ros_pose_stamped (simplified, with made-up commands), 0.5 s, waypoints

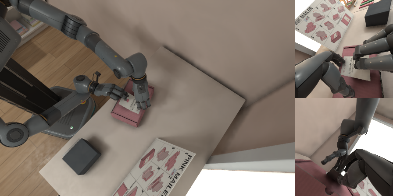R 621 28 114, 84 -11 -53, 53 -6 85, 21, tips 17 25 123, 25 63 125, 6 62 125, -13 40 66. L 690 49 96, -10 18 -98, -50 84 21, 83, tips 17 3 124, 28 -96 125, 6 -96 125, -17 -96 121. Base. Camera 805 -255 878, -9 37 -92, 97 25 1
right_pose: {position: {x: 0.6205, y: 0.0285, z: 0.1144}, orientation: {x: 0.655, y: 0.580, z: 0.319, w: 0.364}}
right_gripper: {position: 0.0213}
right_thumb: {thumb_x: 0.0169, thumb_y: 0.0249, thumb_z: 0.1234}
right_index: {index_x: 0.0250, index_y: 0.0629, index_z: 0.1247}
right_middle: {middle_x: 0.0056, middle_y: 0.0624, middle_z: 0.1247}
right_ring: {ring_x: -0.0131, ring_y: 0.0403, ring_z: 0.0658}
left_pose: {position: {x: 0.6898, y: 0.0488, z: 0.0956}, orientation: {x: 0.265, y: -0.959, z: -0.100, w: 0.025}}
left_gripper: {position: 0.0828}
left_thumb: {thumb_x: 0.0167, thumb_y: 0.0031, thumb_z: 0.1237}
left_index: {index_x: 0.0281, index_y: -0.0964, index_z: 0.1248}
left_middle: {middle_x: 0.0056, middle_y: -0.0961, middle_z: 0.1245}
left_ring: {ring_x: -0.0170, ring_y: -0.0962, ring_z: 0.1210}
base: {forward: 0.0000, left: 0.0000, turn_left: 0.000}

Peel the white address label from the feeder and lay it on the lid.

right_pose: {position: {x: 0.5856, y: 0.0343, z: 0.1127}, orientation: {x: 0.655, y: 0.581, z: 0.319, w: 0.364}}
right_gripper: {position: 0.0181}
right_thumb: {thumb_x: 0.0162, thumb_y: 0.0286, thumb_z: 0.1234}
right_index: {index_x: 0.0247, index_y: 0.0631, index_z: 0.1251}
right_middle: {middle_x: 0.0056, middle_y: 0.0626, middle_z: 0.1248}
right_ring: {ring_x: -0.0133, ring_y: 0.0402, ring_z: 0.0659}
left_pose: {position: {x: 0.6897, y: 0.0497, z: 0.0911}, orientation: {x: 0.265, y: -0.958, z: -0.106, w: 0.030}}
left_gripper: {position: 0.0856}
left_thumb: {thumb_x: 0.0168, thumb_y: 0.0023, thumb_z: 0.1237}
left_index: {index_x: 0.0282, index_y: -0.0966, index_z: 0.1251}
left_middle: {middle_x: 0.0056, middle_y: -0.1013, middle_z: 0.1250}
left_ring: {ring_x: -0.0174, ring_y: -0.0964, ring_z: 0.1210}
